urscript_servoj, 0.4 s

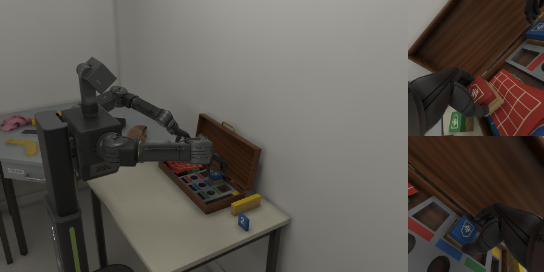R joints 92 35 -111 97 50 -59 82, 592 -130 93, 0 -1 -100, 100 -5 0, 58, tips 13 5 105, 17 76 106, 3 76 105, -11 76 102, -23 77 91. L joints 90 42 -104 107 50 -60 71, 560 124 124, 0 0 -100, -99 14 0, 49, tips 13 -9 104, 17 -71 105, 3 -71 105, -10 -70 102, -24 -68 92. Torso joints 714. Base. Camera -367 -1466 1048, 50 75 -42, 84 -55 2
servoj([1.6021, 0.6133, -1.9386, 1.6935, 0.8654, -1.0344, 1.4372]) # right
rq_move(70) # right
set_thumb([0.013, 0.005, 0.105]) # right
set_index([0.017, 0.076, 0.106]) # right
set_middle([0.003, 0.076, 0.105]) # right
set_ring([-0.011, 0.076, 0.102]) # right
set_little([-0.023, 0.077, 0.091]) # right
servoj([1.5746, 0.7342, -1.8075, 1.8675, 0.8757, -1.0512, 1.2365]) # left
rq_move(100) # left
set_thumb([0.013, -0.009, 0.104]) # left
set_index([0.017, -0.071, 0.105]) # left
set_middle([0.003, -0.071, 0.105]) # left
set_ring([-0.010, -0.070, 0.102]) # left
set_little([-0.024, -0.068, 0.092]) # left
set_torso([0.714])
set_base([0.000, 0.000, 0.0000])

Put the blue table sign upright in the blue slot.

servoj([1.6476, 0.8297, -1.9808, 1.8236, 0.8350, -0.9668, 1.3636]) # right
rq_move(81) # right
set_thumb([0.013, 0.006, 0.105]) # right
set_index([0.018, 0.074, 0.106]) # right
set_middle([0.003, 0.073, 0.105]) # right
set_ring([-0.011, 0.074, 0.102]) # right
set_little([-0.023, 0.075, 0.092]) # right
servoj([1.5658, 0.6354, -1.7951, 1.8103, 0.8743, -1.0928, 1.2908]) # left
rq_move(147) # left
set_thumb([0.013, -0.027, 0.102]) # left
set_index([0.017, -0.060, 0.104]) # left
set_middle([0.003, -0.065, 0.104]) # left
set_ring([-0.011, -0.068, 0.102]) # left
set_little([-0.023, -0.068, 0.092]) # left
